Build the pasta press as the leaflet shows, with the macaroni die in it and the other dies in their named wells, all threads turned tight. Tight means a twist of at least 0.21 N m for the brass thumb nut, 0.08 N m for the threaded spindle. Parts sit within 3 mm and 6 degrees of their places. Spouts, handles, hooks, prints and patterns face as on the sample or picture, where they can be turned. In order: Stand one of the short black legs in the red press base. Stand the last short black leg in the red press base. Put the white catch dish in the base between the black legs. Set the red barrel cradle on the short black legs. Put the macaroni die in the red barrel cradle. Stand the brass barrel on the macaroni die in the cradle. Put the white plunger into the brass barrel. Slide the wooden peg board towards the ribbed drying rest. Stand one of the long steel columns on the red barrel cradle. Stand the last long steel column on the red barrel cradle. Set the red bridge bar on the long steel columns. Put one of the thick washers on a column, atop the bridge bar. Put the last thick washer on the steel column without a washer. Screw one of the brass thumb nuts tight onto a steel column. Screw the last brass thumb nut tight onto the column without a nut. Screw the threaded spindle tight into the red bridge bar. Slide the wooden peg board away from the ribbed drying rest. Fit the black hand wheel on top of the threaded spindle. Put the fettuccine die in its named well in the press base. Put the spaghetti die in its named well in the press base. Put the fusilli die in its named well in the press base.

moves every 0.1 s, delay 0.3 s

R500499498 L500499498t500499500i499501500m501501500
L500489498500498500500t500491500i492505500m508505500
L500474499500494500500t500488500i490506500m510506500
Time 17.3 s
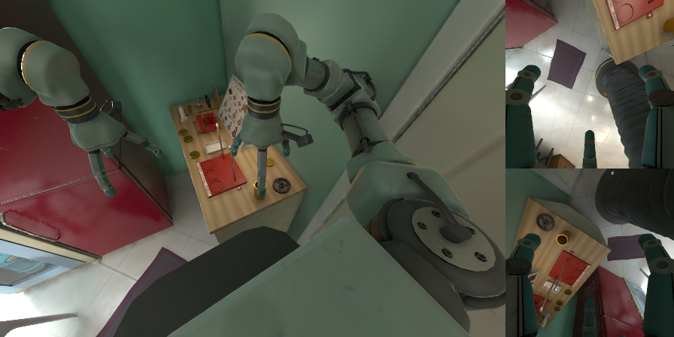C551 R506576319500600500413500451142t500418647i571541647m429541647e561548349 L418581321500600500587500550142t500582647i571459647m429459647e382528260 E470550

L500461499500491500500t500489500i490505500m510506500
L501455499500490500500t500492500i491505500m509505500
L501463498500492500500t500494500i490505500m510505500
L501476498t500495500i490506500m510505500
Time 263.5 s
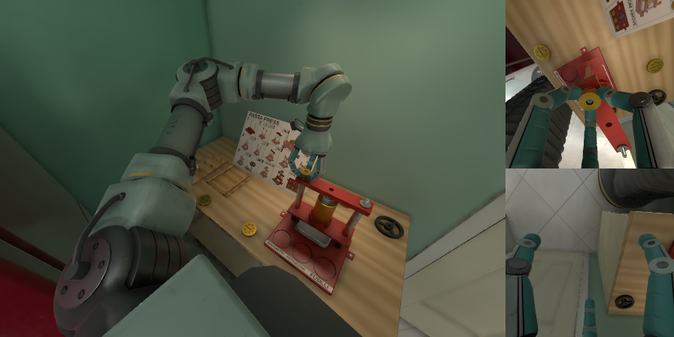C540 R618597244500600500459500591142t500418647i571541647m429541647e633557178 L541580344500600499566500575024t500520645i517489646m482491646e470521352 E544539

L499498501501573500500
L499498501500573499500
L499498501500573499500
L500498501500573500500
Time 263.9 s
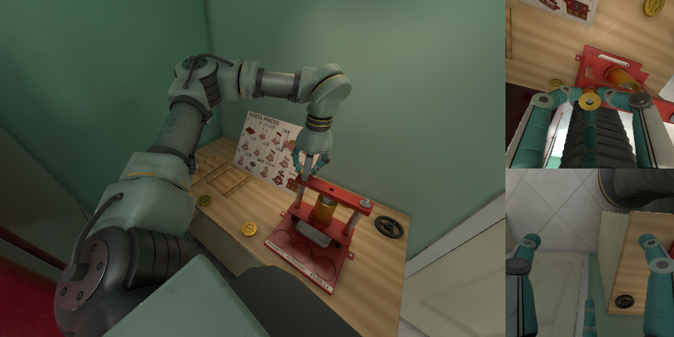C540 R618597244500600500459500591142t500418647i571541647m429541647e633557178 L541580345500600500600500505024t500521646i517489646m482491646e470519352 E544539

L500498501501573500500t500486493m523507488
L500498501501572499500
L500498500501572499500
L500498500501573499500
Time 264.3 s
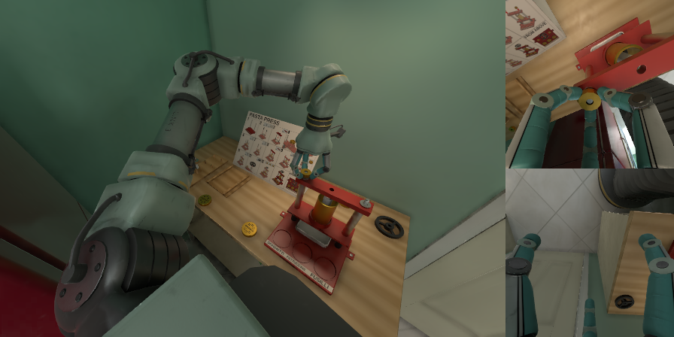C540 R618597244500600500459500591142t500418647i571541647m429541647e633557178 L541580345500600499573499432024t500521646i517490646m482491646e471518351 E544539

L500498500501573500500
L500498500501573500500
L500498499500573500500
L500498499500569500500
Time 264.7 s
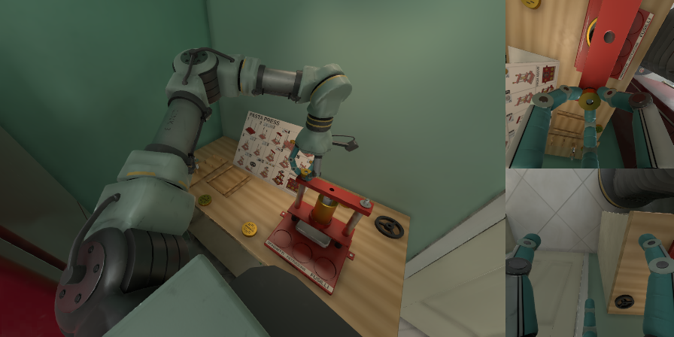C540 R618597244500600500459500591142t500418647i571541647m429541647e633557178 L541580344500600500504500400024t500520645i517490646m482491646e471516350 E544539

L500498499500551500500
Lm523506488
L500497499500513499500
hold
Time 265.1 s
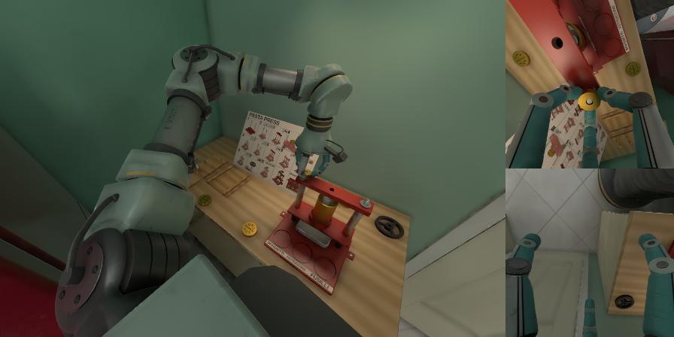C540 R618597244500600500459500591142t500418647i571541647m429541647e633557178 L541580344500600500433500426024t500520645i517490646m483490646e471515350 E544539

hold
hold
L501498499501498500500t500490496i484509492m517506492
L501498499501495500500t500496499i494503498m506502498
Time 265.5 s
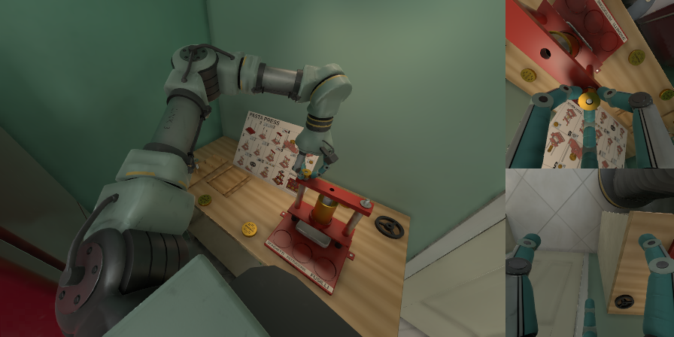C540 R618597244500600500459500591142t500418647i571541647m429541647e633557178 L541580344500600499421500439025t500520645i518490646m483490646e471515350 E544539

L500498499501485500500t500501500i501500500m499500500e504497498
L500498498500473500500t500502500i502499500m498499500
L500498498500456500500t500503500i503498500m498498500
L500498498500442500500
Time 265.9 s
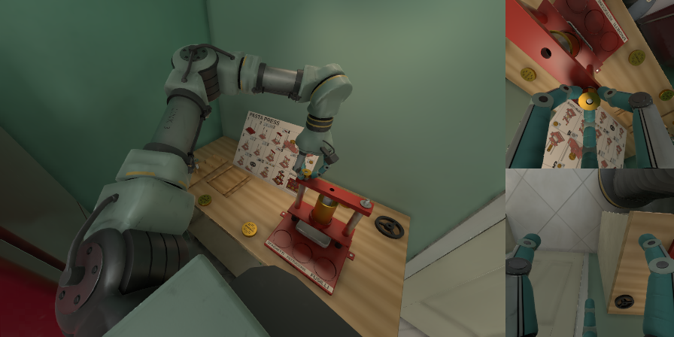C540 R618597244500600500459500591142t500418647i571541647m429541647e633557178 L541580344500600500422500437026t500521646i518490646m482490646e471515350 E544539

L500498499500433500500m499499500
L499499499500429500500t500500499m499500499
L499499500500428500500
L499499499500428500500
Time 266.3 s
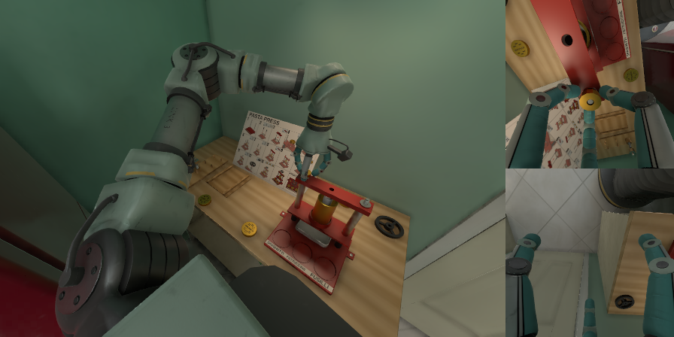C540 R618597244500600500459500591142t500418647i571541647m429541647e633557178 L542580344500600500460500408032t500524646i521488646m480487647e471514349 E544539

L499499499500427500500
L499499499500427500500
L499499500501427499500
L499499500501428499500
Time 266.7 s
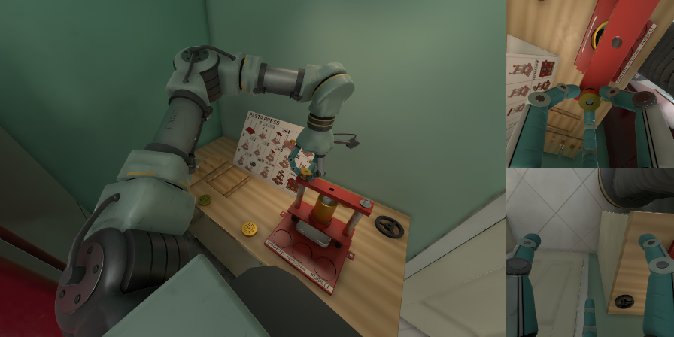C540 R618597244500600500459500591142t500418647i571541647m429541647e633557178 L542580344500600500536500407033t500524645i522488646m479487646e472516350 E544539

L498499499500428500500t500501501i501499500m499500501
L499499499500427500500t500502501m498499501
L499499499500427500500
L499499499500427500500i501499500
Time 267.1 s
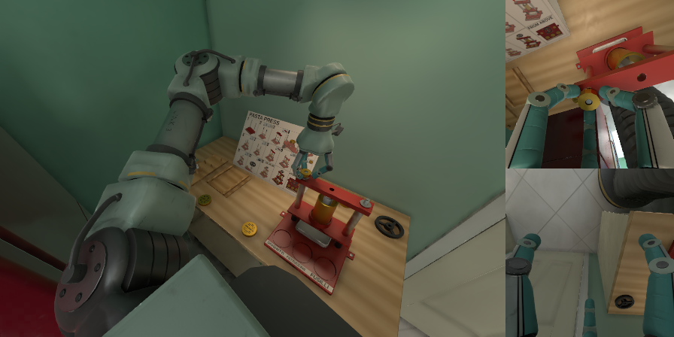C540 R618597244500600500459500591142t500418647i571541647m429541647e633557178 L542580344500600500592500460033t500524645i522488646m479487646e471517351 E544539

L499499500500427499500
L499499500501427499500e502505502
L499499500500427500500
L499499499500428500500
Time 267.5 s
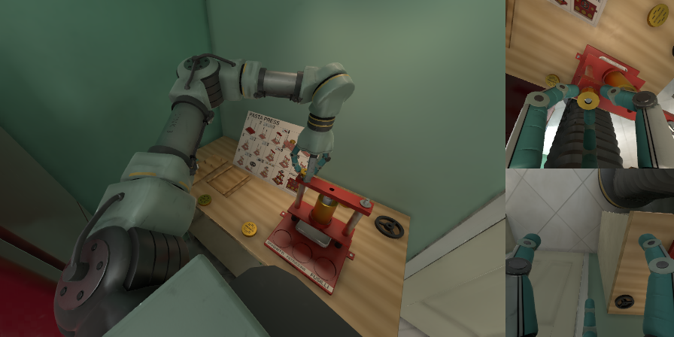C540 R618597244500600500459500591142t500418647i571541647m429541647e633557178 L542580344500600500593500537036t500526646i523487646m477487647e472520352 E544539

L499499499500428500500t500501500
L499499499500427500500
L499498499500427500500
L499499500500427499500
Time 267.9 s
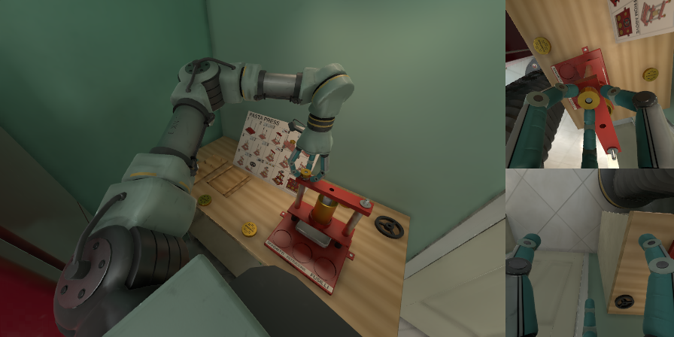C540 R618597244500600500459500591142t500418647i571541647m429541647e633557178 L542580344500600500538500592037t500526646i523486646m477487647e472521352 E544539

L499499499500428499500
L499499500501428500500
L498499499500427500500
L499499499500427500500
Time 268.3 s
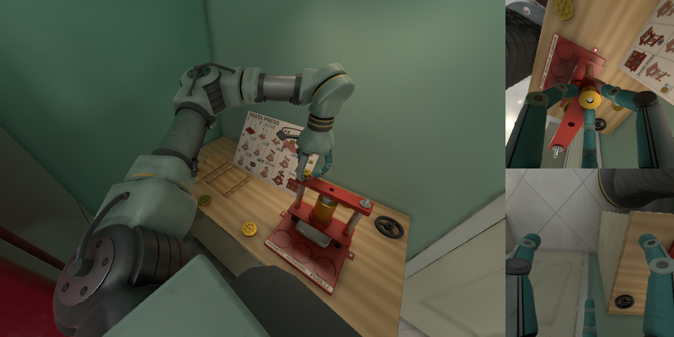C540 R618597244500600500459500591142t500418647i571541647m429541647e633557178 L542580344500600500461500592037t500527646i523486646m477487647e472524353 E544539

L499499499500427499500
L499499499500431500500e502508502
L499499500500449500500
hold
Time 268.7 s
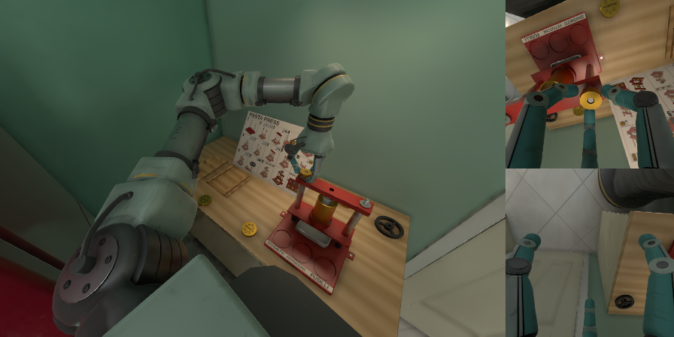C540 R618597244500600500459500591142t500418647i571541647m429541647e633557178 L542580344500600500407500537037t500527646i523486646m477487647e472527354 E544539

hold
L499498499
hold
hold
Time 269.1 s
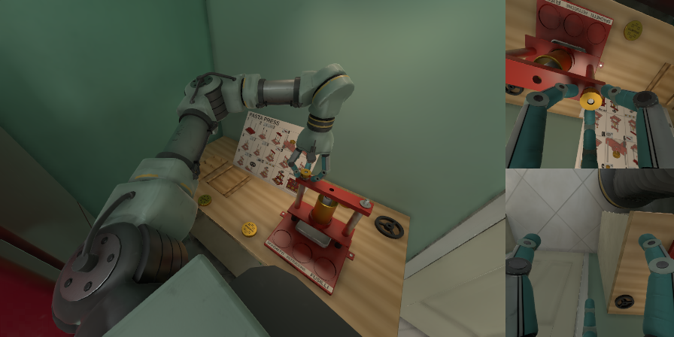C540 R618597244500600500459500591142t500418647i571541647m429541647e633557178 L542580344500600500401500485037t500527646i523486646m477487647e473529355 E544539

L499499499500502500500t500497500i497502500m503502500
L499499499500505500500t500496500i496502500m504503500
L499499499500515500500i496502500
L499499499500527500500t500496501i496503500m504503500
L499499499501543500500t500498499i497502498m504502498
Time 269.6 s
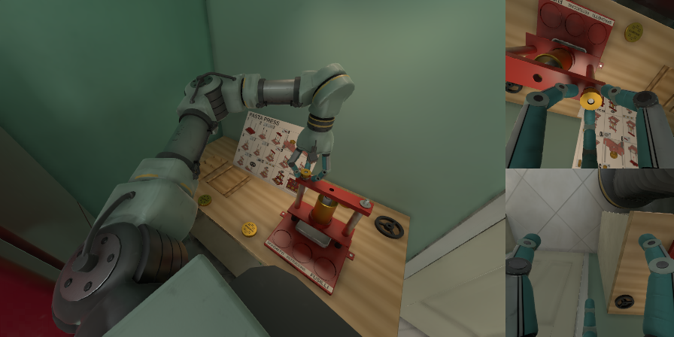C540 R618597244500600500459500591142t500418647i571541647m429541647e633557178 L542580344500600500401500483037t500526646i523487646m477487647e473529355 E544539

L498499499501557500500t500493497i491505496m510505495
L498499499500566500500t500488494i486508492m516507491
L498498498500570500500m516507492
L498498498500572500500t500489495i487508493m516506492
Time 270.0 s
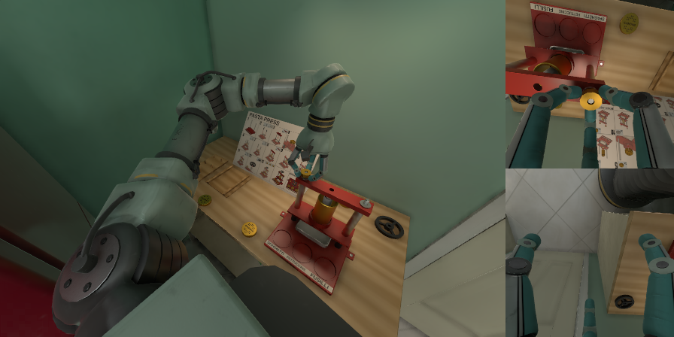C540 R618597244500600500459500591142t500418647i571541647m429541647e633557178 L542580344500600500400499508029t500524647i518490646m480490647e473528354 E544539

L498498498500572500500t500491496i489507494m514505494
L498498498500573500500t500490496i488508494m516505493
L498498499500573500500t500488495i486509493m518506492
L498498499501573500500t500486494i484511491m520508490
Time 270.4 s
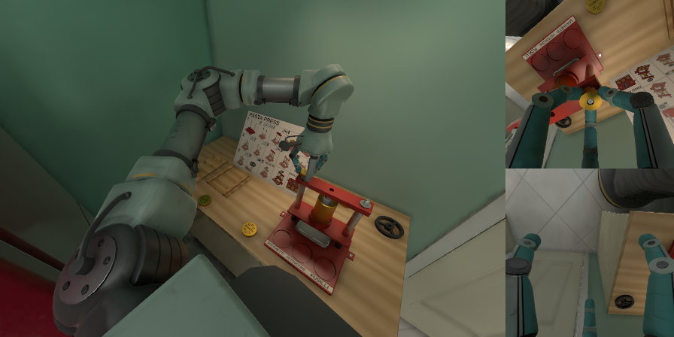C540 R618597244500600500459500591142t500418647i571541647m429541647e633557178 L541580344500600501431499573025t500522646i517490645m481491645e471526353 E544539

L498498499501572500500t500485493i483511490m521508489
L497498499501572500500
L497498500500573500500
L498498500500573500500
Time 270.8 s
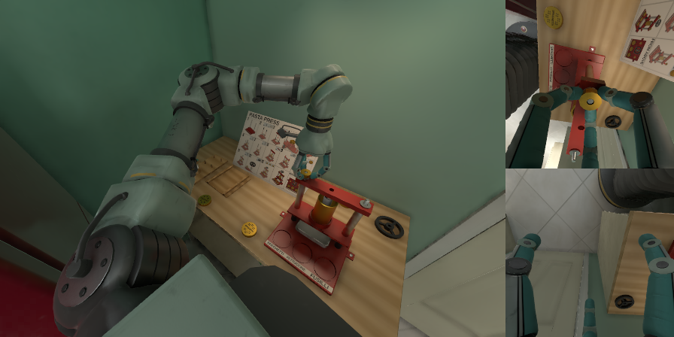C540 R618597244500600500459500591142t500418647i571541647m429541647e633557178 L541580344501600501504499600025t500522646i517490645m482491645e471523353 E544539

L498498500500573500500
L498498501501572500500
L498498501501573500500
L499498501501573500500m520507490
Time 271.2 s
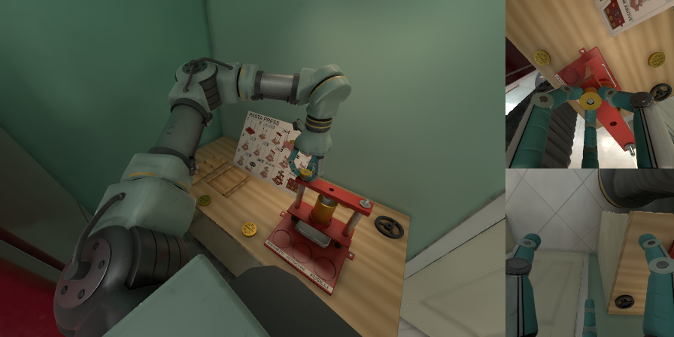C540 R618597244500600500459500591142t500418647i571541647m429541647e633557178 L541581344501600500574499568025t500522646i517491645m482491645e470521352 E544539

L499498501500573500500
L499498501500572500500
L500498501500572500500t500488495i486509492m517505492
L500498500501573500500t500490495i488508493m515504493
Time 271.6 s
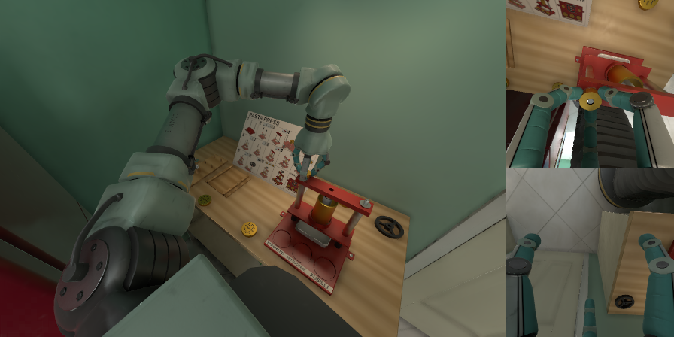C540 R618597244500600500459500591142t500418647i571541647m429541647e633557178 L541581344501600500600499495025t500522646i517491645m482491645e470519352 E544539

L500498500501573500500t500488494i486509492m517505492
L500498500501573500500t500486494i484510491m519506491
L500498500500573500500i482511490m520507490
L500498500500573500500t500486494e504492496
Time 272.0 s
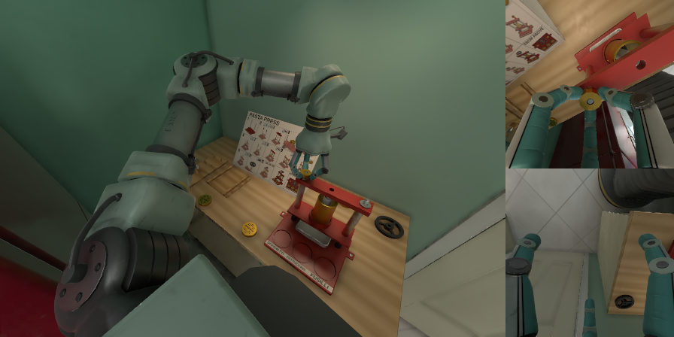C540 R618597244500600500459500591142t500418647i571541647m429541647e633557178 L541581345501600499567499426025t500522646i517490645m482491645e470518351 E544539

L500498499500573500500
L501498499501573500500
L501498499501569500500t500488495i485509492m517505492
L500498499500551500500t500486494i483510491m519506491
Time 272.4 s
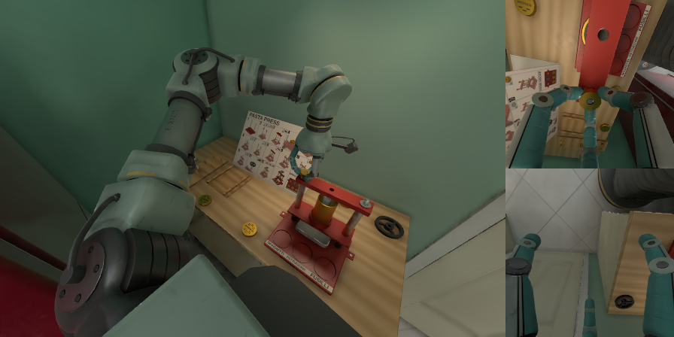C540 R618597244500600500459500591142t500418647i571541647m429541647e633557178 L541581345500600500494500400025t500522645i517491645m483491645e471516350 E544539

Lt500485493i482511490m520507490
L500498499
hold
hold
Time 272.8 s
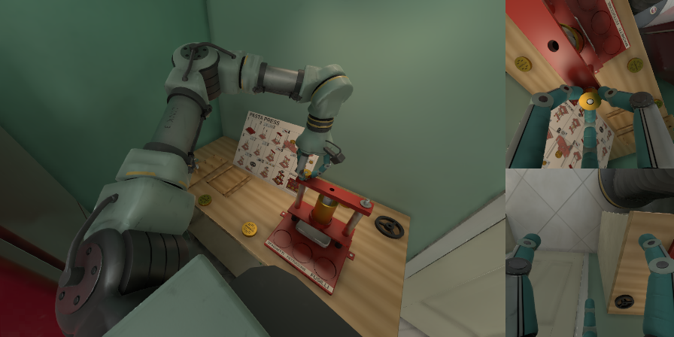C540 R618597244500600500459500591142t500418647i571541647m429541647e633557178 L542581345500600500428500430025t500522646i517491645m483490646e472514349 E544539

hold
L500498499501499500500t500489495i486508493m515505493
L500498499501495500500t500496499i495503498m505502498
L500498499500485500500t500501500i501500500m499500500
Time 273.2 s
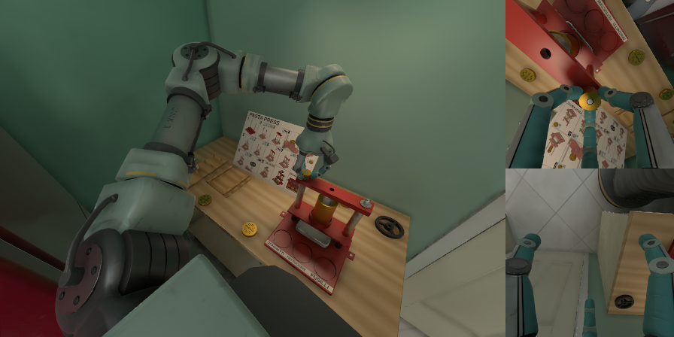C540 R618597244500600500459500591142t500418647i571541647m429541647e633557178 L542581345500600500421500439025t500521645i517491645m483490645e472514349 E544539

L500498499500473499500t500502500i502499500m498499500
L499498499500456499500t500502500i502498500m498499500
L499499498500443499500
L498499498500434500500
L498499499500430500500t500499500
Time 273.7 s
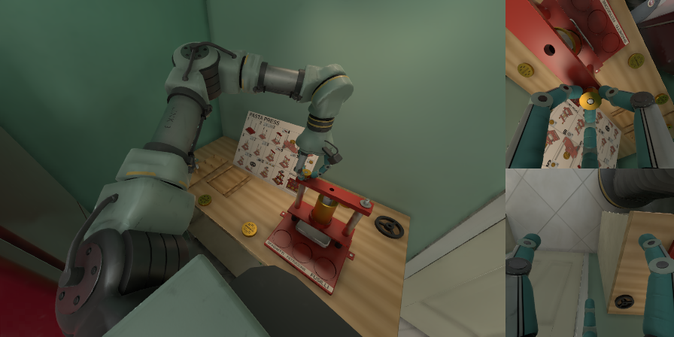C540 R618597244500600500459500591142t500418647i571541647m429541647e633557178 L542580345500600500429500429029t500524646i519490646m481490646e472514349 E544539

L498499499500429500500
L499499499500428499500t500499499
L499499499500428499500t500501500i501499500m499499500
L499499499500428499500
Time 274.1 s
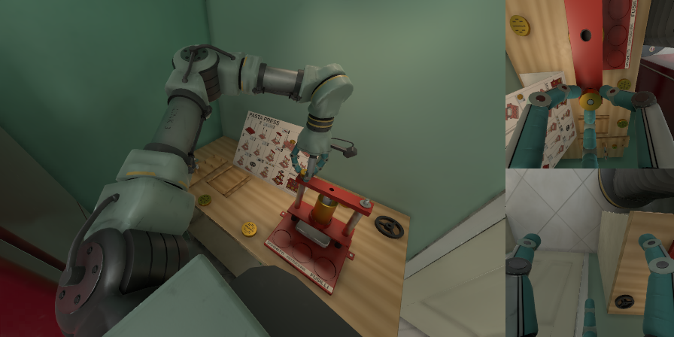C540 R618597244500600500459500591142t500418647i571541647m429541647e633557178 L542580344500600500487500401032t500525646i520489646m479488646e471515350 E544539

L499499499500428500500i501499500
L499499499500428500500m499500500
L499499499500427500500t500501500i501499500m499499500e503503501
L499499499500427499500
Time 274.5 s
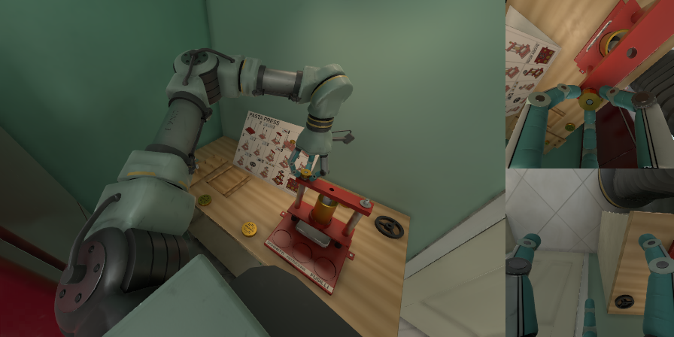C540 R618597244500600500459500591142t500418647i571541647m429541647e633557178 L542580344500600500561500421033t500525646i521488646m479488646e471517351 E544539

L499499499500428499500t500501501i502499501
L499499499500428499500t500501501
L499499500500428500500
L499499500500428500500m499500500
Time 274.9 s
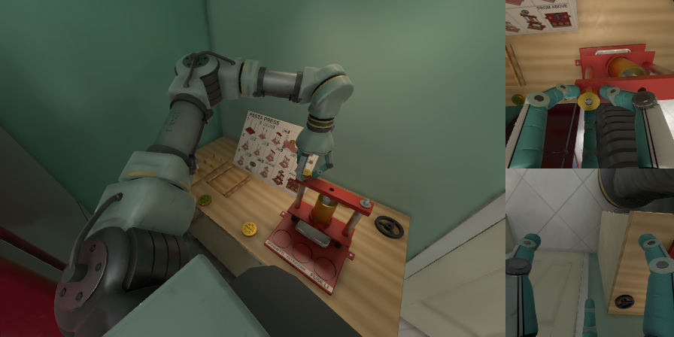C540 R618597244500600500459500591142t500418647i571541647m429541647e633557178 L542580344500600501599500488035t500525646i522487646m478487646e471518351 E544539

L499499500500428500500
L499498499500427499500
L499498499500427499500
L498499499500428499500
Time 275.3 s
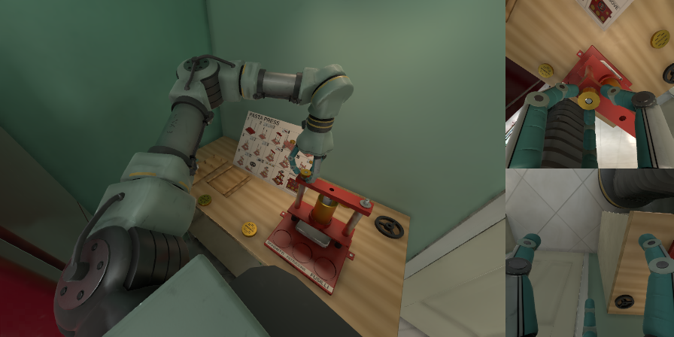C540 R618597244500600500459500591142t500418647i571541647m429541647e633557178 L542580344500600501579500562037t500526647i523487647m477487646e471520352 E544539

L499499499500428499500
L499499500500428499500
L499499499499428500500
L499499500499428499500e503507502
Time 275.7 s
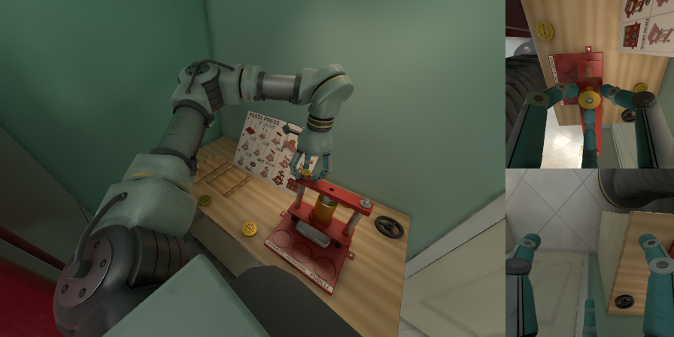C540 R618597244500600500459500591142t500418647i571541647m429541647e633557178 L542580344500600501512499599037t500526647i523487647m477487646e471523353 E544539

L499499499499428500500
L499499500500428499500
L499499499500427500500
L499499499500431500500
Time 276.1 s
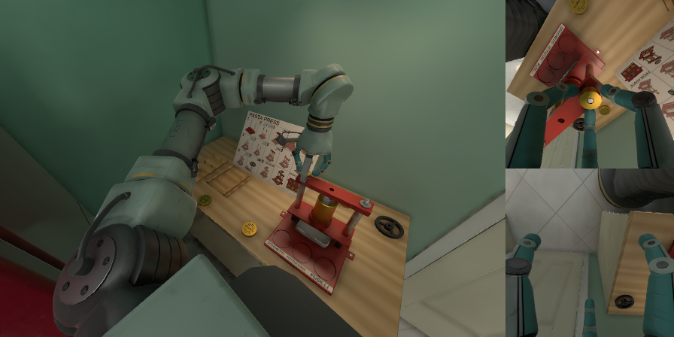C540 R618597244500600500459500591142t500418647i571541647m429541647e633557178 L542580344500600500438500578037t500526647i523487647m477487646e472526354 E544539

L499499499500449500500
hold
hold
hold
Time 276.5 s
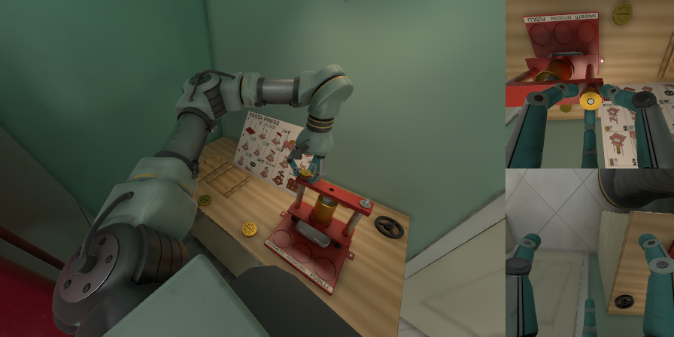C540 R618597244500600500459500591142t500418647i571541647m429541647e633557178 L542581344500600501401500512037t500526647i523487647m477487646e472528354 E544539

hold
hold
L499499500500502499500t500495500i496502500m503501500
L499499500500505499500t500494500m504502500
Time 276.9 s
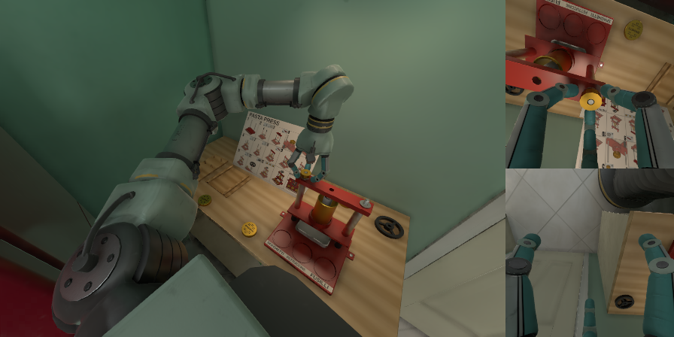C540 R618597244500600500459500591142t500418647i571541647m429541647e633557178 L542581344500600501401500486037t500526647i523487647m477487646e472529355 E544539

L499499499500514500500t500494500i495502500
L499498499500526500500t500499499i495503500m504502500
L499498499500542500500t500500499m504502500
L499499500500555500500t500492497i494504497m506503497
L498499500501564500500t500480492i482511489m519510490
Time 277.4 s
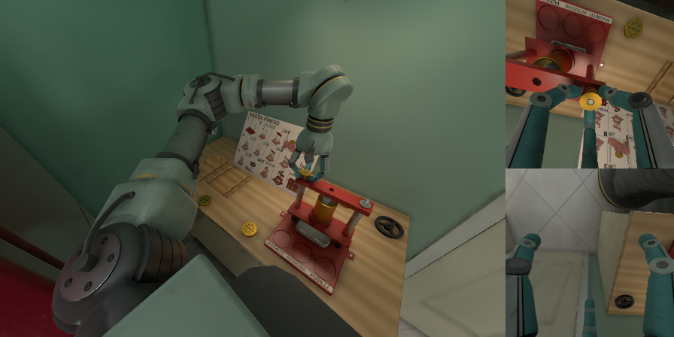C540 R618597244500600500459500591142t500418647i571541647m429541647e633557178 L542581344500600500400500491030t500523647i520488647m480488646e472530355 E544539

L498499499501568500500t500476489i476514484m524513485
L498499499501570500500t500477489i476515484m525513485
L498498499500571500500i476517483m526513484
L499498499500571500500t500478489
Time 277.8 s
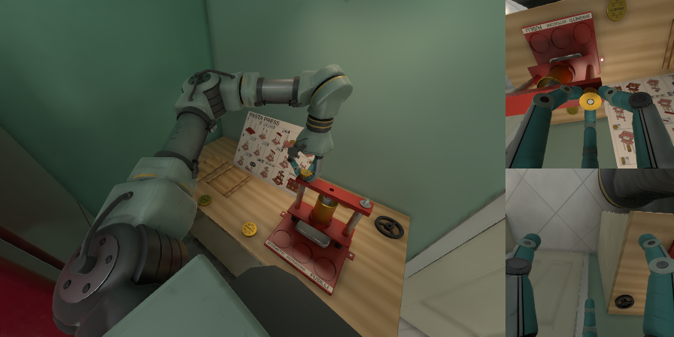C540 R618597244500600500459500591142t500418647i571541647m429541647e633557178 L541581344500600500409500542026t500522647i517490646m481490646e472527354 E544539

L498498499500569500500t500477487i475519481m528513482
L498498499500562500500t500482491i482515487m522509488
L498498499500554500500t500481491i481516487m523509488
L498498499500548500500t500483492i482515488m522508488
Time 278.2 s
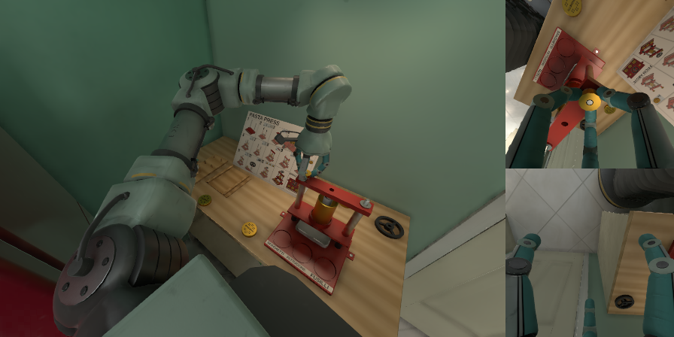C540 R618597244500600500459500591142t500418647i571541647m429541647e633557178 L541581344501600500464500593024t500520646i516489646m481491646e471525353 E544539

L498498499500545500500t500480490i480517485m526509486
L498498499500544500500t500478488i478519483m528510483
L498498499500544500500t500477488i477521482m530509482
L498498499500544500500i479522483m532507482
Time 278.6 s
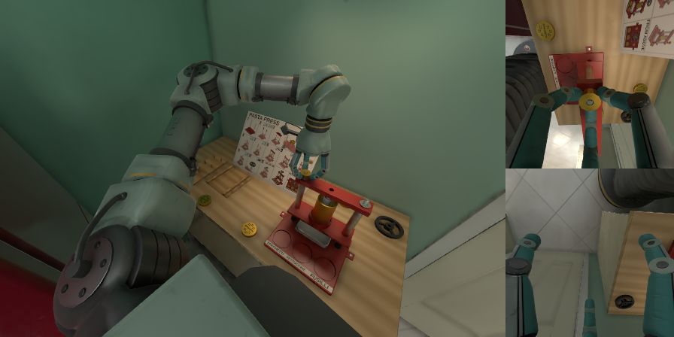C540 R618597244500600500459500591142t500418647i571541647m429541647e633557178 L541581344501600500526500597024t500520646i515488646m481491646e470523353 E544539

L498498499500542500500i480524482m533505481
L498498499500535500500i481525482m534503481
L498499499500495500500i482527483m535502482
Li483529482m535501482
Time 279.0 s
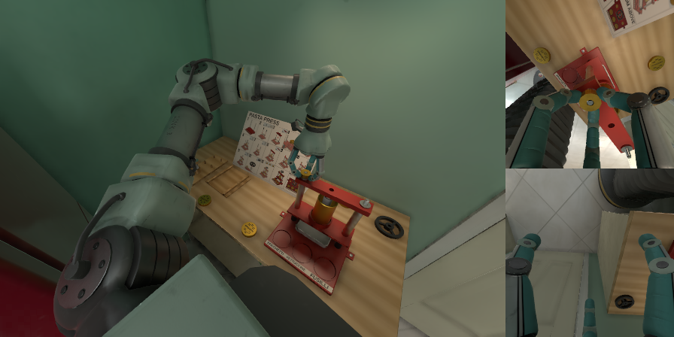C540 R618597244500600500459500591142t500418647i571541647m429541647e633557178 L541581344501600500567500574024t500519646i512486645m479495645e470522352 E544539

hold
Lt499477488i483529482m534502482
L498499500
L498499500500500500500
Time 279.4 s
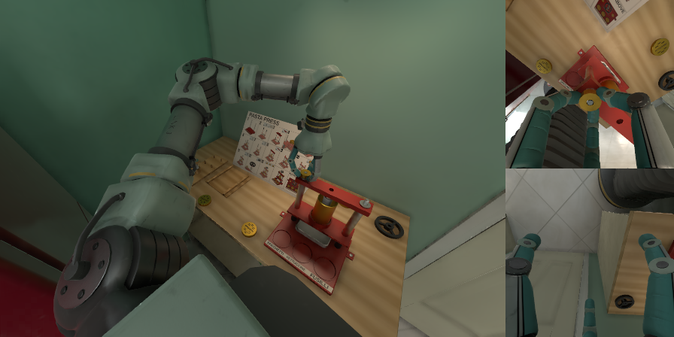C540 R618597244500600500459500591142t500418647i571541647m429541647e633557178 L541581344501600500576500565024t500520646i512486645m479494645e470522352 E544539

L499499500t499476487i483529481m527509483
hold
Lt499476487m525511484
L499499500500500500500
